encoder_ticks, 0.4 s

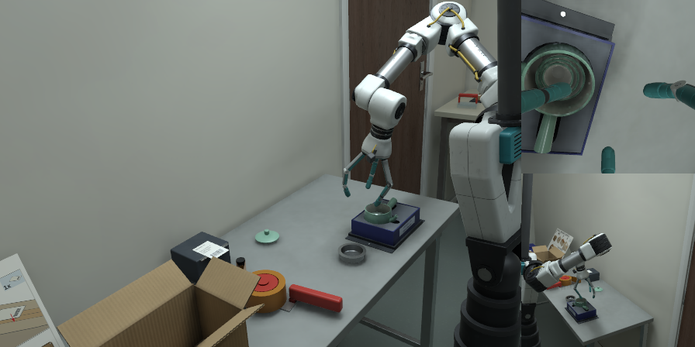R joints 135 25 -120 127 -84 62 -78, 411 -31 914, 27 0 -96, 96 -12 27, 85, tips 0 -50 200, 42 24 199, -42 24 199. Torso joints 270. Base. Camera -366 1023 1529, 71 -60 -38, -67 -74 -8
3582,2332,677,3492,1090,2753,1156,85,0,-50,200,42,24,199,-42,24,199,270,0,0,2048

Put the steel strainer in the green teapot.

3584,2327,771,3668,807,2684,1592,88,0,-51,200,44,25,199,-44,25,199,270,0,0,2048
